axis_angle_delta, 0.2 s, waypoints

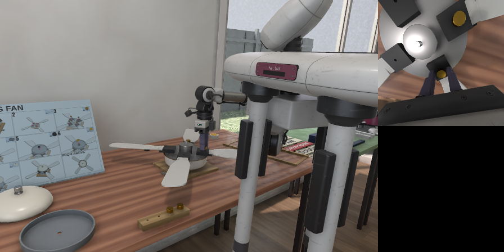R 496 114 106, -2 -2 -100, 69 -72 0, 28. Base. Camera -510 637 490, 88 -39 -25, -40 -92 4

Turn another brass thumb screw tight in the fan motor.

position: 0.0 0.0 0.0; rotation: -0.01 0.00 1.00 6.9
base: 0.0 0.0 0.0
